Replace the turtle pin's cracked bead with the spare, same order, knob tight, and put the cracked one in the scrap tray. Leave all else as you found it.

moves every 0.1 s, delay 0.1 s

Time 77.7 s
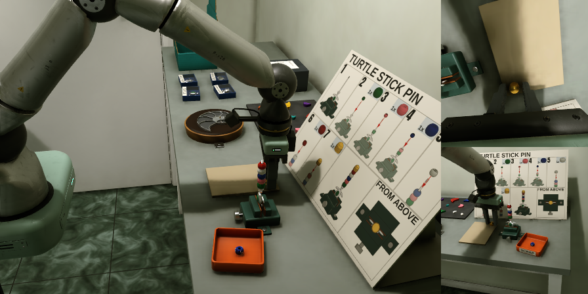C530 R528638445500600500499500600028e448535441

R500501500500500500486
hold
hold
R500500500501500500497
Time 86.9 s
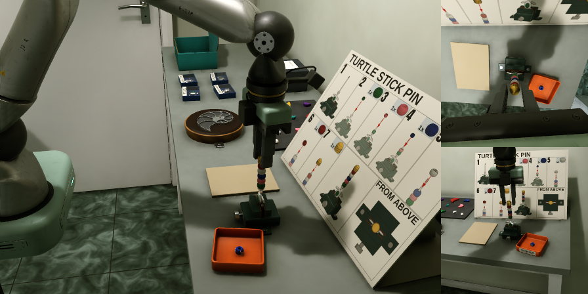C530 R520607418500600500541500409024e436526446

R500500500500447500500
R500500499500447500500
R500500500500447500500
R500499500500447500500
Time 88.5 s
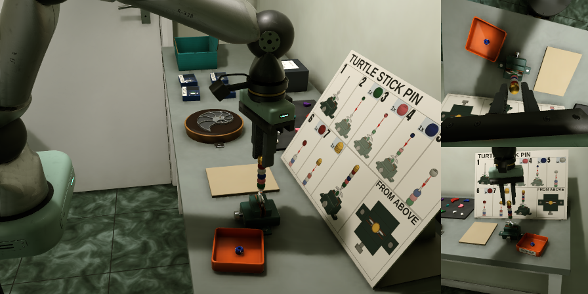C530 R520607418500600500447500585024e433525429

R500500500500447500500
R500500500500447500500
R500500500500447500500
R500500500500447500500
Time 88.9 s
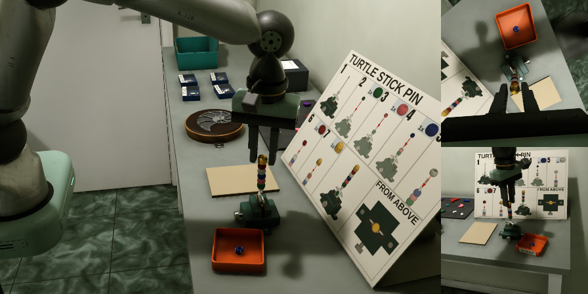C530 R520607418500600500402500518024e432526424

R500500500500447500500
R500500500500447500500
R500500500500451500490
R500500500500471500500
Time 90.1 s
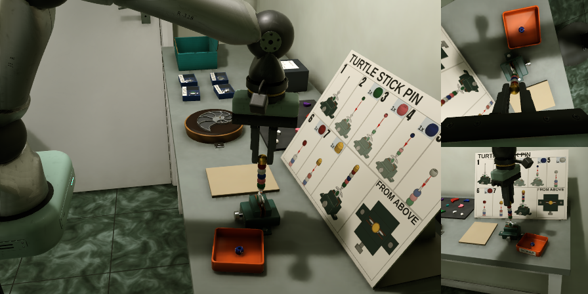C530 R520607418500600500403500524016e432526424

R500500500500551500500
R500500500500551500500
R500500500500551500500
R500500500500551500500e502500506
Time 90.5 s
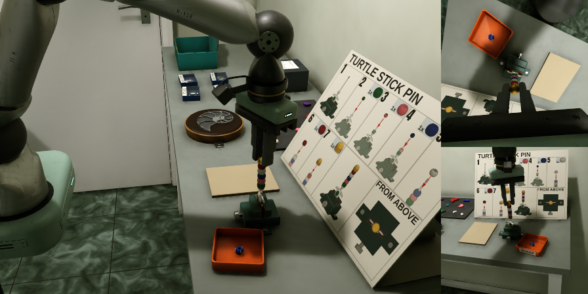C530 R520607418500600500449500586016e433525429

R500500500500551501500
R500500500500551500500
R500500500500551500500
R500500500500552500500
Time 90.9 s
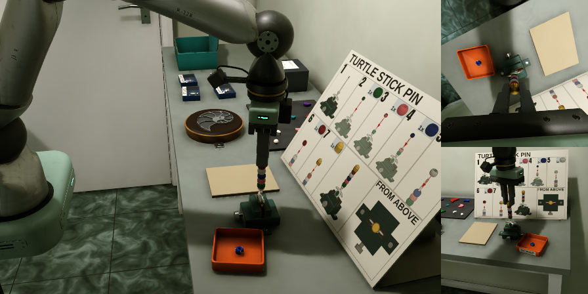C530 R520607418500600500526500597016e433525432

R500500500500551500500
R500500500500551500500
R500500500500551500500
R500500500500551500500
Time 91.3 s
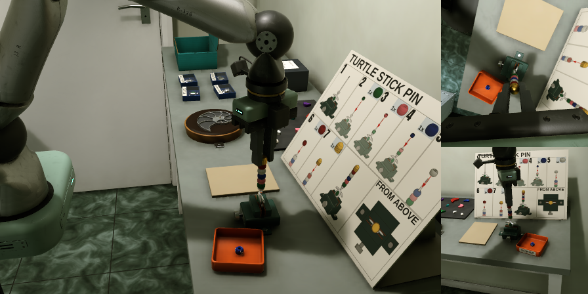C530 R520607418500600500582500558016e434525436

R500500500500551500500
R500500500500551500500
R500500500500551500500
R500500500500552500500
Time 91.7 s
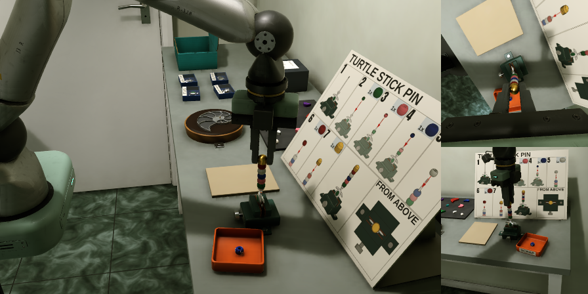C530 R520607418500600500596500472016e435525440

R500500500500552500500
R500500500500551500500
R500500500500551500500
R500500500500551501500e503502506
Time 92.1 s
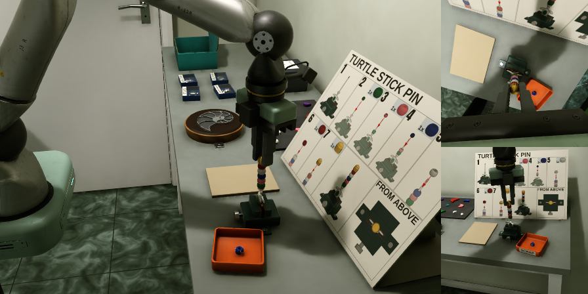C530 R520607418501600500547500412016e436526445

R500500500500547501500
R500500500500529500500
hold
R500500500500501500500
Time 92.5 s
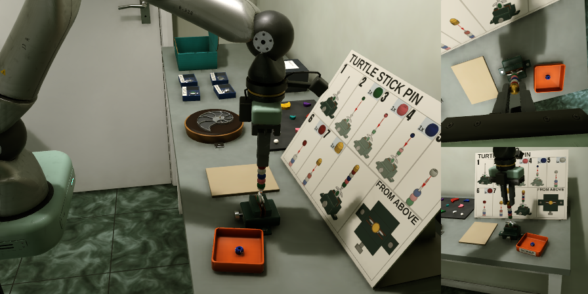C530 R520607418500600500494500400016e437526447

hold
R500500500500500500510
R500500500500499500508
R500500500500494500500
R500500500500476500500
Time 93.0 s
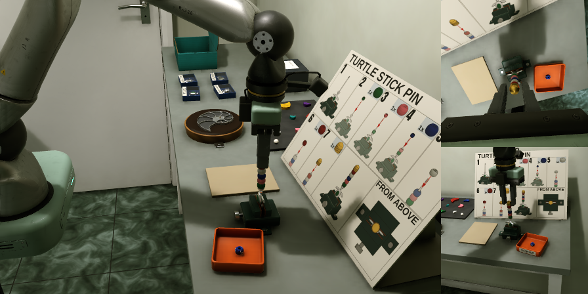C530 R520607418500600500494500400025e437526447

R500500500500458500500
R500500500500451500500
R500500500500449500500
R500500500500449500500
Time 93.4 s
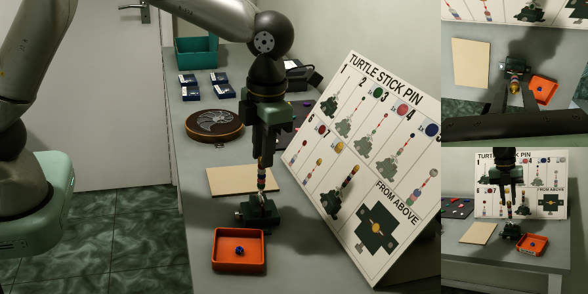C530 R520607418500600500547500412024e436526444

R500500500500449500500
R500500500500449500500
R500499500500449500500
R500500500501449500500
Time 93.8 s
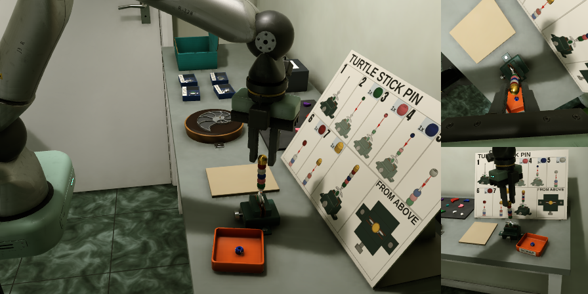C530 R520607418500600500596500471024e435525441

R500500500501449500500
R500500499500449500500
R500500500500449500500
R500500500500449500500
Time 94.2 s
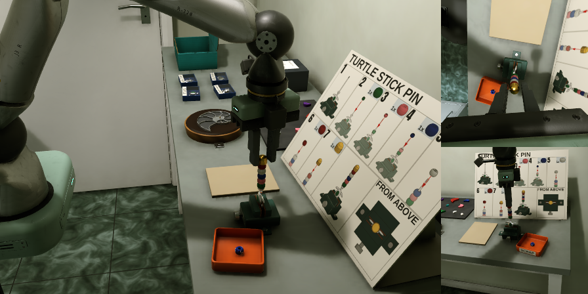C530 R520607418500600500588500548024e434525437

R500500500500449500500
R500500500500449500500
R500500500500449500500
R500500500500449500500
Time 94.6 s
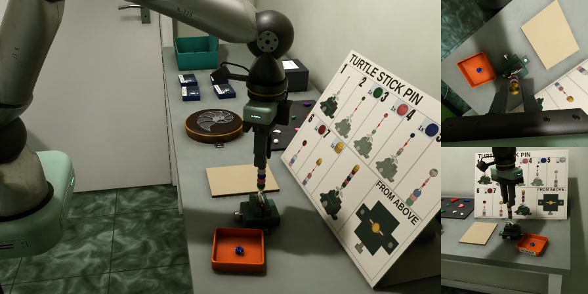C530 R520607418500600500527500596024e433525433

R500500500500449500500
R500501500500449500500
R500500500500449500500e499502488
R500500500500449500500
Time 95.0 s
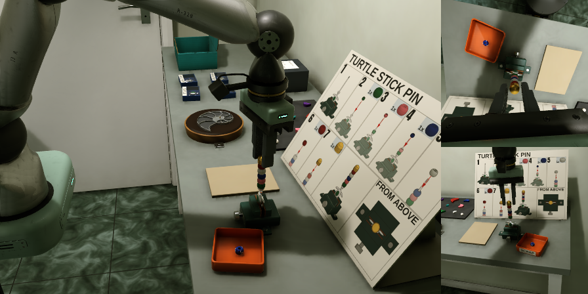C530 R520607418500600500450500587024e433525429

R500500500500449500500
R500500501500449500500
R500500500500449500500
R500500499500449500500
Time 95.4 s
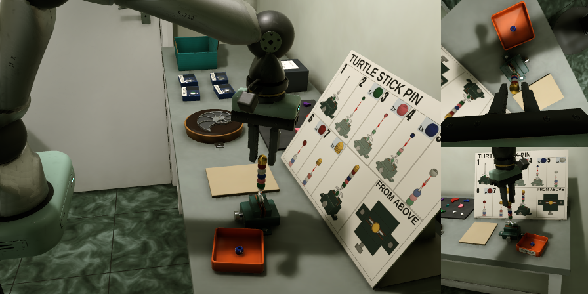C530 R520607418500600500403500525024e432526424

R500500500500450500500
R500500500500449500500
R500500500500453500489
R500500500500472500500
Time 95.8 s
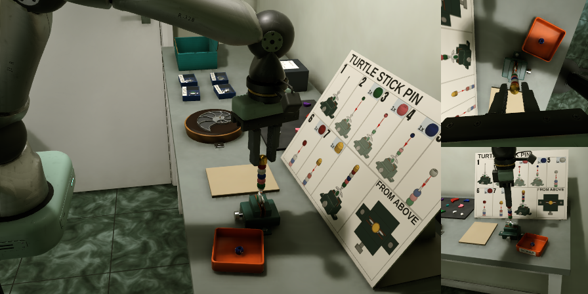C530 R520607418500600500414500449024e432527420

R500500500500496500500
R500500500500522500500
R500500500500542500497
R500500500500550500500
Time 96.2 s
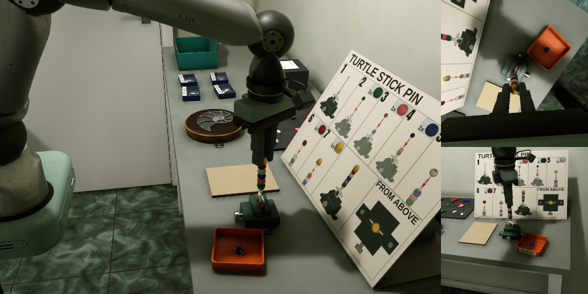C530 R520607418500600500419500441016e432527420

R500500500500551500500
R500500500500551500500
R500500500500552500500
R500500500500551500500
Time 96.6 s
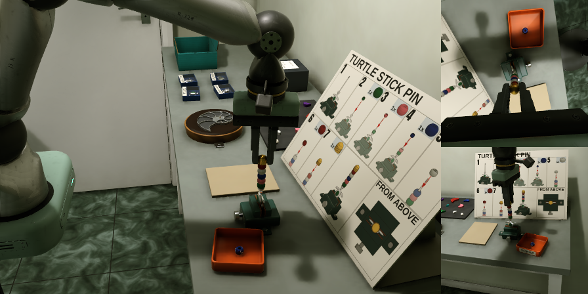C530 R520607418500600500401500515016e432526424

R500500500500551500500
R500500500500551500500
R500500500500551500500e501499506
R500500500500551500500
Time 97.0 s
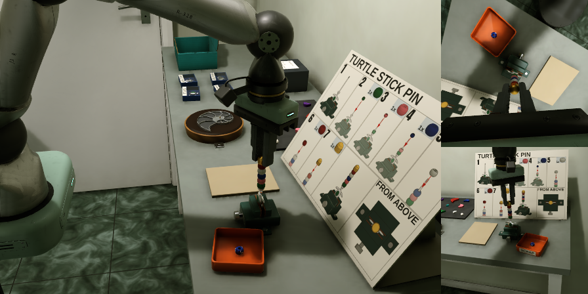C530 R520607418500600500442500581016e433525429

R500500500500551501500
R500500500500551501500
R500500500500551500500
R500500500500552500500
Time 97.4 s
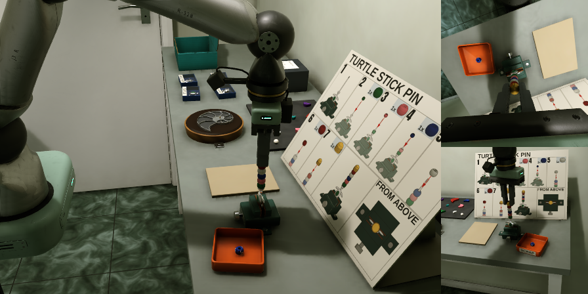C530 R520607418500600500517500599016e433525432

R500500500500551500500
R500500500500551500500
R500500500500551500500
R500500500500551500500
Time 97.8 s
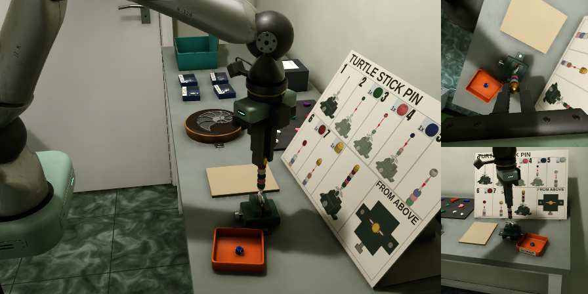C530 R520607418500600501582500557016e434525436

R500500500500551500500
R500500500500551501500
R500500500500551501500
R500500500499551500500
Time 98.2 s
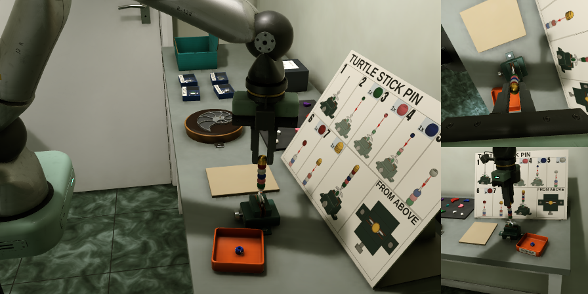C530 R520607418500600500600500491016e435525440

R500500500499551500500
R500500500500552500500
R500500500500552500500
R500500500500551500500e502501506
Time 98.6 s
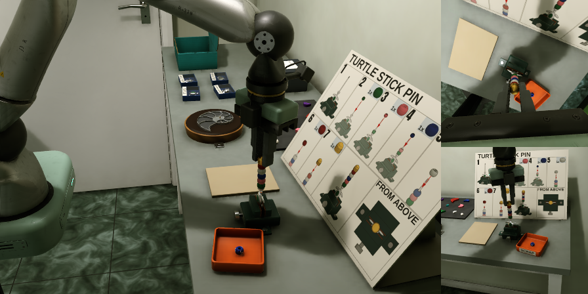C530 R520607418500600500555500416016e436526445

R500500500500547500500
R500500500500529500500
hold
R500500500500501500500
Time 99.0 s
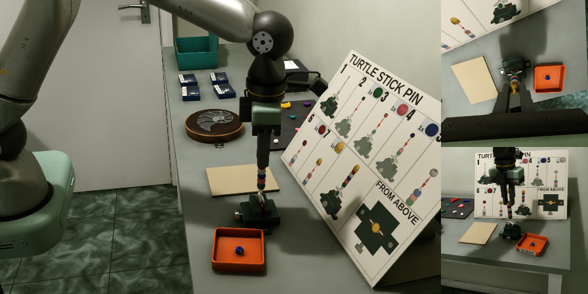C530 R520607418500600500494500400016e437526447

hold
R500500500500500500510
R500500500500499500508
R500500500500494500500
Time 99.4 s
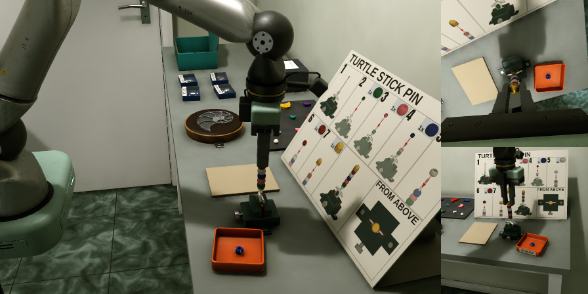C530 R520607418500600500493500400026e437526447

R500500500500476500500
R500500500500458500500
R500500499500451500500
R500500500500449500500
